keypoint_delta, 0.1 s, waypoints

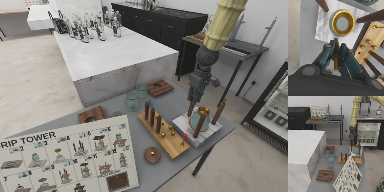R 258 449 523, 0 100 1, -84 1 -55, 18. Camera 1382, 0 64 77, 100 0 0

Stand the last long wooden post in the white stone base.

R500510499485501491515501510
